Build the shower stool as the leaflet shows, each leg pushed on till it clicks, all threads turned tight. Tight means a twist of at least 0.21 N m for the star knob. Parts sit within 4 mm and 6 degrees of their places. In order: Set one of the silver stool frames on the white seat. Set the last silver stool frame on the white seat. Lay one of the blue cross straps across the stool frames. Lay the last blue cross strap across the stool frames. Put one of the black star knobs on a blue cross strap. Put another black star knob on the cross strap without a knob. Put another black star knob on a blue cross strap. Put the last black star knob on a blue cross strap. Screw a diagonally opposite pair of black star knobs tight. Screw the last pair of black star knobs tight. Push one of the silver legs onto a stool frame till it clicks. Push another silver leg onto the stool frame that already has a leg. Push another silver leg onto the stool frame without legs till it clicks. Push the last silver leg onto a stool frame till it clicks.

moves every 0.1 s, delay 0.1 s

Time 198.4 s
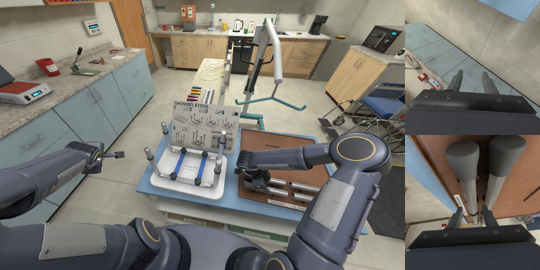C546 R580668323562578489525494597045e592569298 L389625337458577549502554416045e437535250

R509522496
R507520498
R505518499
R503511499
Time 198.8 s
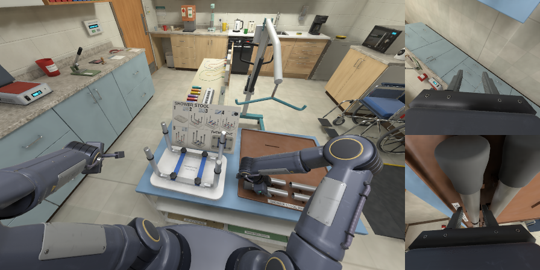C546 R583677322562578489525494597045e593574301 L389625337458577549502554416045e437535250

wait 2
R500499499500500500460
R500499499500500500460
R500499499500500500460
hold
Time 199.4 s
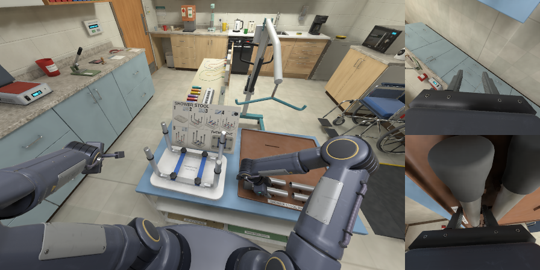C546 R584679322562578489525494597045e593576302 L389625337458577549502554416045e437535250

hold
R500500499500500500469
hold
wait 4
R500488499e502494494
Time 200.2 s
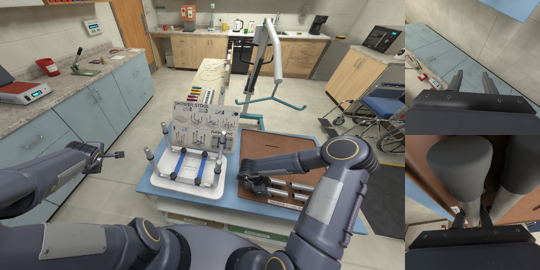C546 R584679322562578489525494597030e593576302 L389625337458577549502554416045e437535250

R497475500e502485488
R485467504501501505500
R471466509502501510500
R461466512502502514500
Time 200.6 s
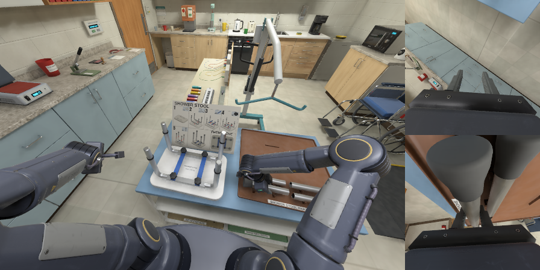C546 R580669323558581489526495596030e593568296 L389625337458577549502554416045e437535250

R456466514503503516500
R455467516503503517500
R454467517504503518500e500493492
R454468517504503518500
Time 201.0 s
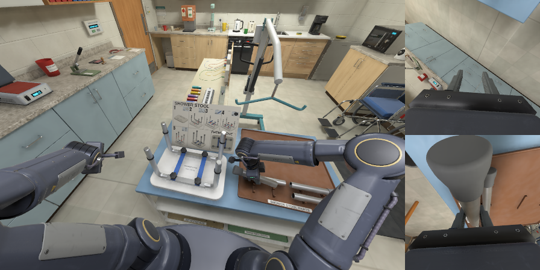C546 R563657329540591491530497595030e592563292 L389625337458577549502554416045e437535250

R454468517504503517500
R453467518504503517500
R453468519505503517500
R453470519505503517500
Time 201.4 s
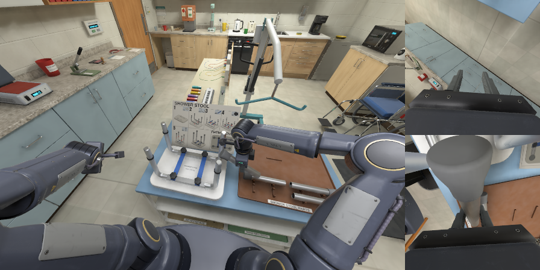C546 R544643337516599495535499594030e591561291 L389625337458577549502554416045e437535249

R453470520505503516500
R453470520505503516500
R453470521506504516500
R453471521506504515500
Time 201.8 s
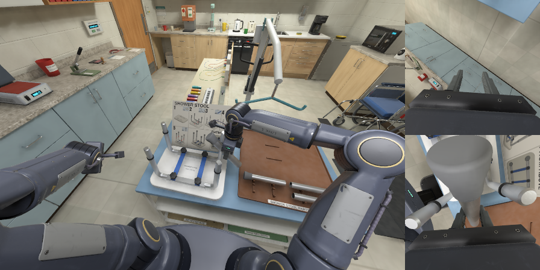C546 R521628347489599503539501592030e586562295 L389625337458577549502554416045e437535249

R451471523506503515500
R452472523506503515500
R452472523507503515500
R452472523507503515500
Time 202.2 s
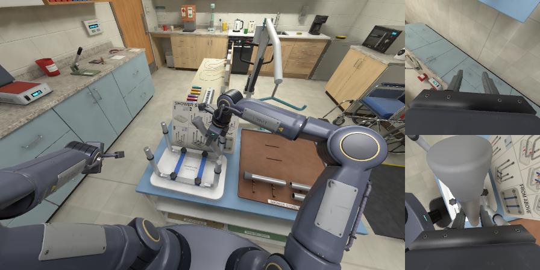C546 R503618356471595511543503590030e581564300 L389625337458577549502554416045e437535249

R453473524507503514500
R453474524508503514500
R453474524508503514500
R451474525508503514500
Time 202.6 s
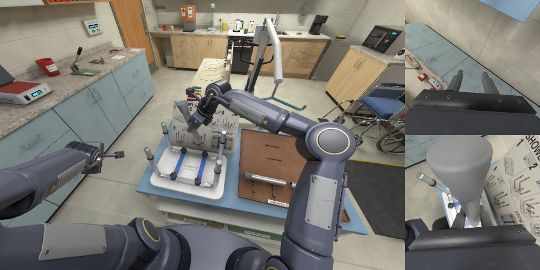C546 R483607367453586522546503589030e571566306 L389625337458577549502554416045e438535249

R451474525508503513500
R453476524508502512500
R454476523508502511500
R461481520507502509500
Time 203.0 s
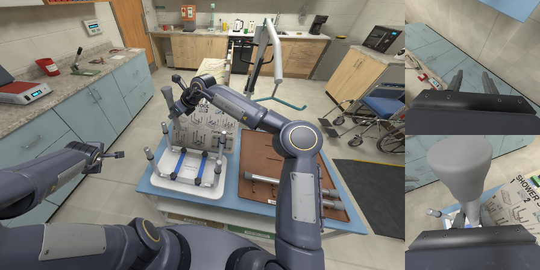C546 R462596378439573532549502587030e558570311 L389625337458577549502554416045e438535249

R469486515506501506500
R480492510504500504500
R487495506502500503500
hold
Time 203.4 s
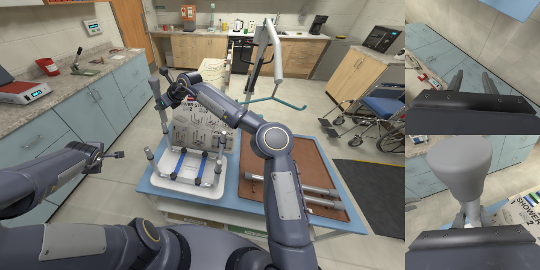C546 R448591385433564538550501587030e545574314 L389625337458577549502554416045e438535249

hold
R501499498
hold
hold
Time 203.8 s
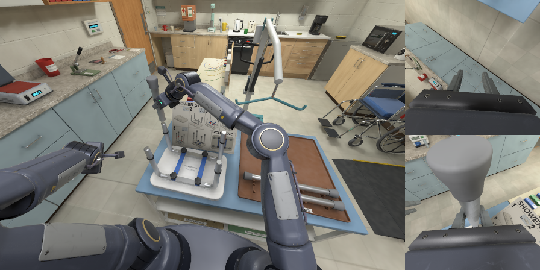C546 R446590386433563539550501586030e543574314 L389625337458577549502554416045e438535249

hold
hold
R501504499501501500500
R502510500
R502511500
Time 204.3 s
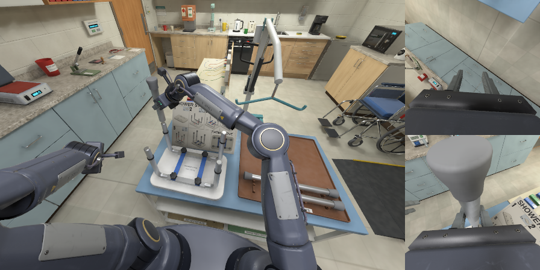C546 R446592386433563540551500586030e544574314 L389625337458577549502554416045e438535249

R502510499
R501509498
R501508498
R501505499
